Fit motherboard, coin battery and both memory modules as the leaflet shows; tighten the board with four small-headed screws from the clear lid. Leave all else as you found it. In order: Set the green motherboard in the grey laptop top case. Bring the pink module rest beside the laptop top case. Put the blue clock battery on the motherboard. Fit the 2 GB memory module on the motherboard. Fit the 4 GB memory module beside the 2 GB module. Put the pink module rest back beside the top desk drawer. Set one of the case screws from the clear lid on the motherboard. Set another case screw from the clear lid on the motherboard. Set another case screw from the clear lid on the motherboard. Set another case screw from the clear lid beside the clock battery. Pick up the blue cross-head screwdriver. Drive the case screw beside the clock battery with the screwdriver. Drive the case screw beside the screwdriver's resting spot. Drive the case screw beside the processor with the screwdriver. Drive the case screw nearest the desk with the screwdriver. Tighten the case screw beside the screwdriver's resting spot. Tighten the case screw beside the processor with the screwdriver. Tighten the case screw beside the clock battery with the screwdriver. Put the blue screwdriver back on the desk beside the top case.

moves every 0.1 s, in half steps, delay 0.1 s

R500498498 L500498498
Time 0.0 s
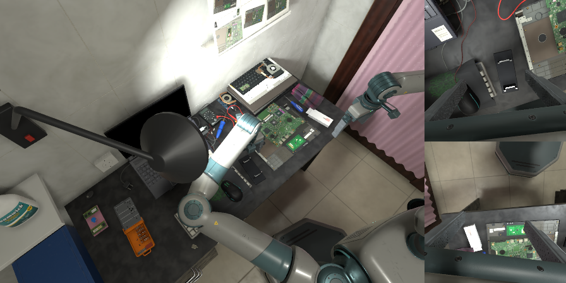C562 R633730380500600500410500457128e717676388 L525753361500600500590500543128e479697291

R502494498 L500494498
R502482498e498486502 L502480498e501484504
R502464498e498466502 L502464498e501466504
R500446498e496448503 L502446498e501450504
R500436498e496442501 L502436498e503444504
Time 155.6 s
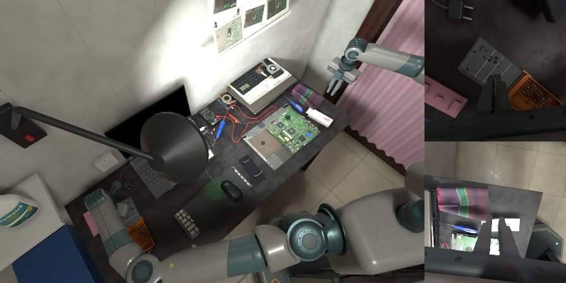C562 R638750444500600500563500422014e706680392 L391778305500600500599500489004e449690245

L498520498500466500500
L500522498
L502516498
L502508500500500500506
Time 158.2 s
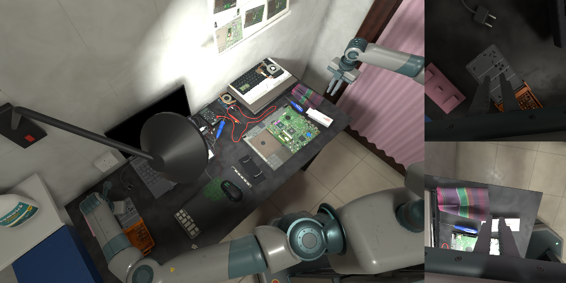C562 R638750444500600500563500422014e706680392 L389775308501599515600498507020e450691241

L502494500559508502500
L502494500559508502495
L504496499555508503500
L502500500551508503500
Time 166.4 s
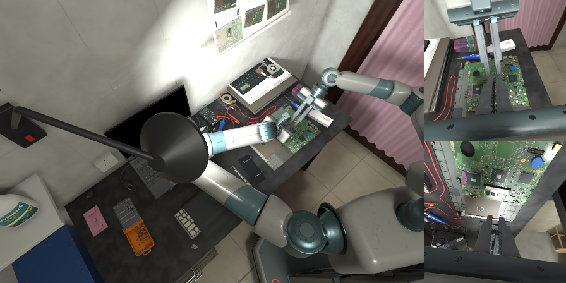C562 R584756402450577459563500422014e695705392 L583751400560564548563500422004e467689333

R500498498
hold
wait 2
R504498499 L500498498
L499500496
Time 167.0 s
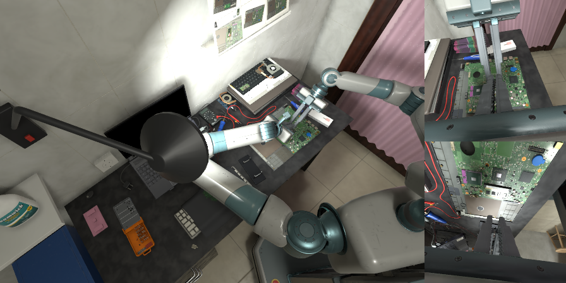C562 R584756402450577459563500422014e695705393 L583751400560564548563500422004e468689334

R504500499
hold
hold
hold
R500496498
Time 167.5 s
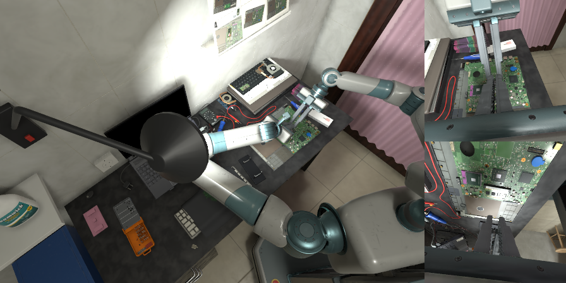C562 R584756402450577459563500422014e695705392 L583752400560564548563500422004e467689333

R499496496
R499496494
R497496492
R497496492
hold
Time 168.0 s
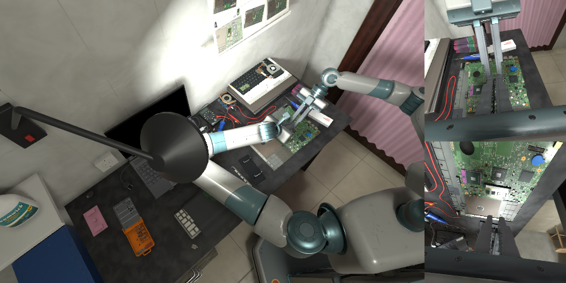C562 R584756401450577459563500422014e695705392 L583752400560564548563500422004e467689333

R499496496
hold
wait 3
R504498497
hold
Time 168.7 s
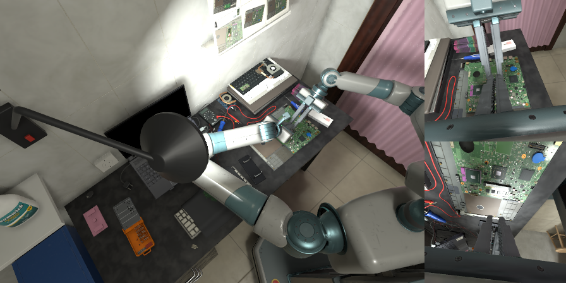C562 R583756401450577459563500422014e695705393 L583751400560564548563500422004e467689333

hold
hold
R500498500500498502500
hold
hold
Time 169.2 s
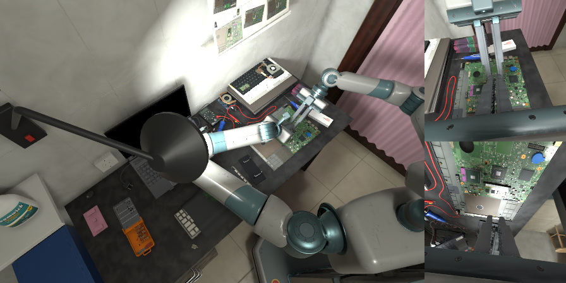C562 R584756401450576459564500423014e695705392 L583751400560564548563500422004e467689333

hold
R500498498502500500497
hold
R502498498500500500497
hold
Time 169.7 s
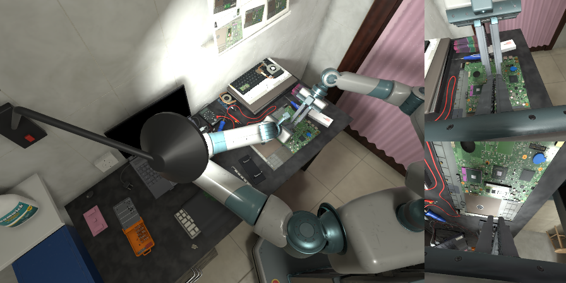C562 R583756401450577460564501423011e695705392 L583752400560564548563500422004e467689333

R502500498500500500497
hold
hold
hold
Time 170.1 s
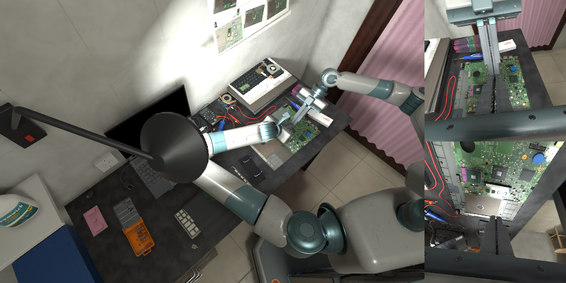C562 R584756401450577459564501423002e695705392 L583752400560564548563500422004e467689333

hold
R502498498500500500507
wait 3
L502498500500500500510
L502498500500500500509
hold
hold
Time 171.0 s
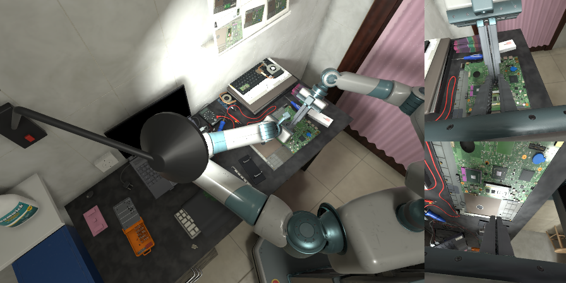C562 R584756401450577459564501423002e695705392 L583751400560564548563500422013e467689333

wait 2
R502500500493500507500
R502502500487500517500
R502504500480500526500e513548483 L502498498
R502502498475500531500
R500500498474502535500
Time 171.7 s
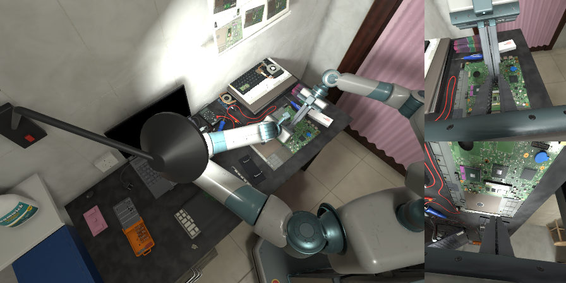C562 R584756401444569454564500423002e696710391 L583751400560564548563500422013e467689333

R499502496472502535500
R497500496472502535500
R495498495472500535500
R495498495477500530500
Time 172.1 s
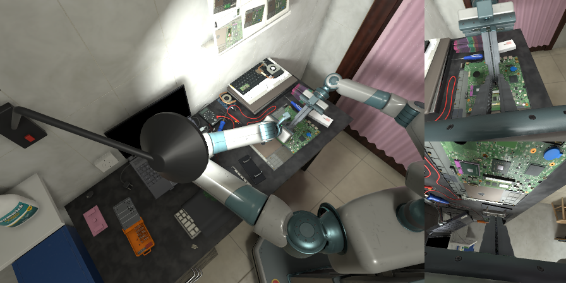C562 R583757401432547444563501423002e697722386 L583751400560564548563500422013e467689333

R497496494482500523500
R497496494488500514500
hold
hold
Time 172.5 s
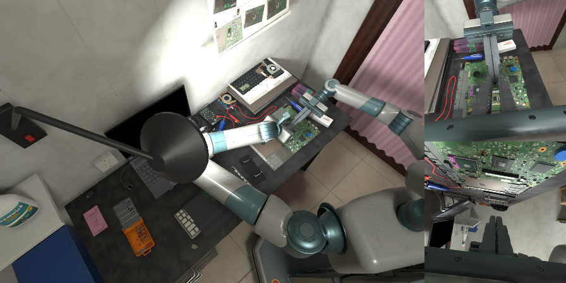C562 R583757400426529439563501423002e695731383 L583751400560564548563500422013e467689333

hold
R502498498
hold
hold
R504498499
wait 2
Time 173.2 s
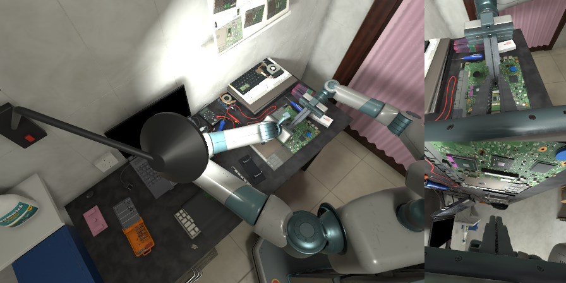C562 R583757400426528439563500423002e695732383 L583751400560564548563500422013e467689333

hold
hold
R500498498
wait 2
L502498498500500500496
hold
L502498498500500500497
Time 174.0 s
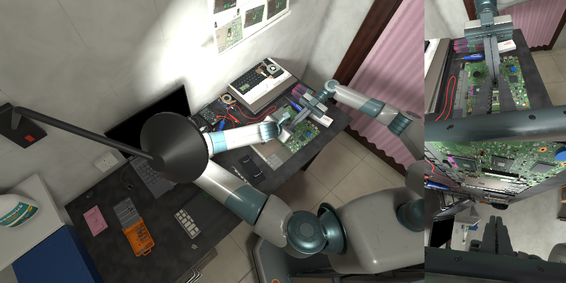C562 R583757400426528439563500423002e695732383 L583751400560564548563500422009e467689333

hold
hold
hold
L502498498500500500497
hold
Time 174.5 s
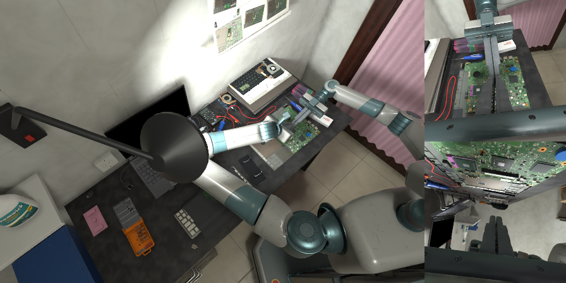C562 R583757400426528439563500423002e695732383 L583751400560564548563500422004e467689333

hold
R502498498500500502512 L502498498500500500505
hold
hold
hold
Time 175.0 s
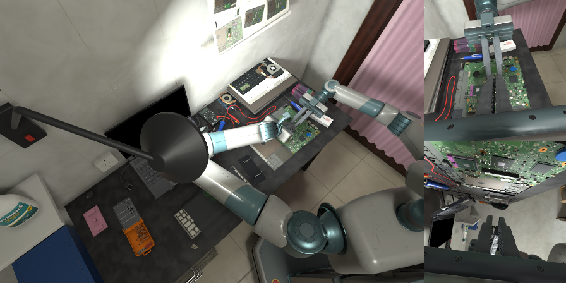C562 R583757400425527439563501423014e695732382 L583751400560564548563499422004e467689333

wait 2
R502500500
R506502501500500500507
R511504506
R516504509500500500528e501492504 L500498498502500502500
R518500513 L502500498503506508500
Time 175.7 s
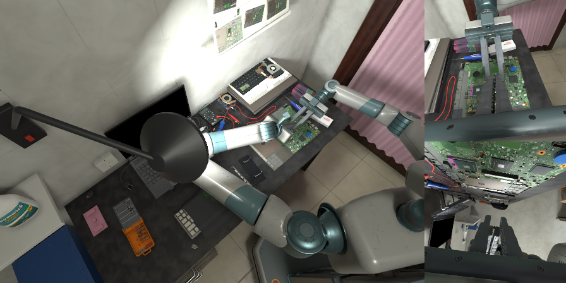C562 R583757400425527439563501423021e695732382 L583751400560564548563499422004e467689333

R521496515502500500508 L502500498505512517500
R518492511 L504502497508526533500
R514492508 L504502497510538547500
L502502498512552559500
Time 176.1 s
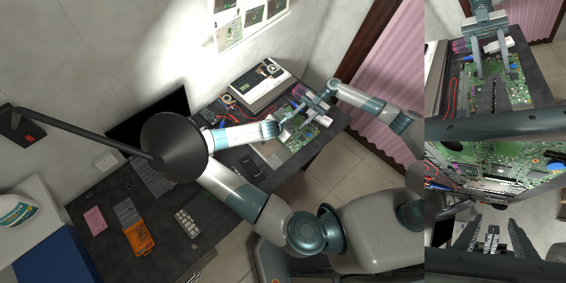C562 R587757403425527439563501423056e696730383 L583752400557568546557508418004e469684336

L502502498511560563500
L500502498507564564500
L499502496505568562500
L499500496502570559500
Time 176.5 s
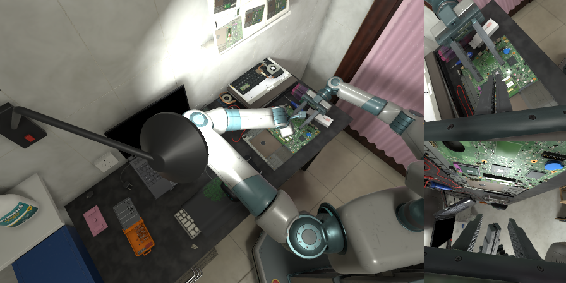C562 R587757404425528439563501423056e697730383 L583753400543584534518528406004e482663347

L499500494497574555500
L501498494492576550500
L501498494490578546500
L501498494487576541500
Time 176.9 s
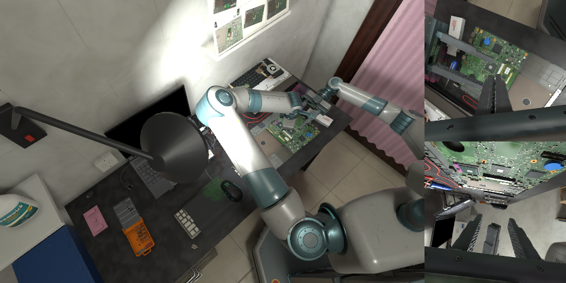C562 R587757404425527439563501423056e697730383 L583753400523596518466525409004e500649356

L499498496484572537500e575502538
L499496496484558527500
L499496496489540518500
L499498496493522509500
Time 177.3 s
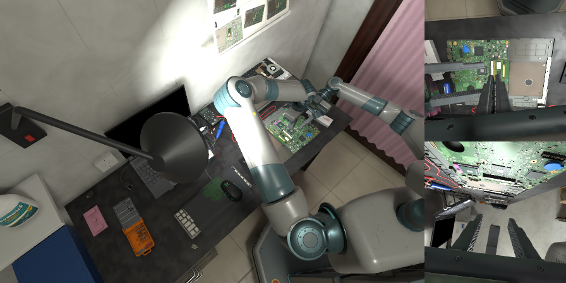C562 R587757404425527439563501423056e697730383 L583753399504600503426505432004e513648362

hold
hold
hold
hold
hold
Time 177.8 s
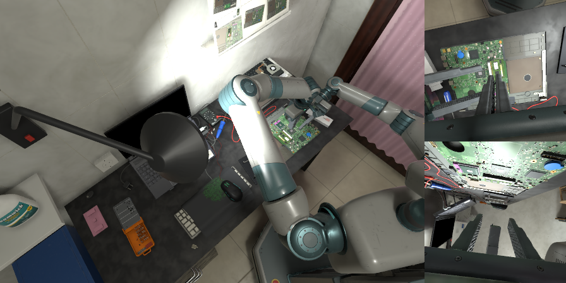C562 R588757404425527439563501423056e697730383 L583753399500600499420500440004e515648364

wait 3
R509494505 L499498496
R521490515500500498500 L501502492
R542484531501500496500 L506512477
R556482545507500491500 L513526459e511504506
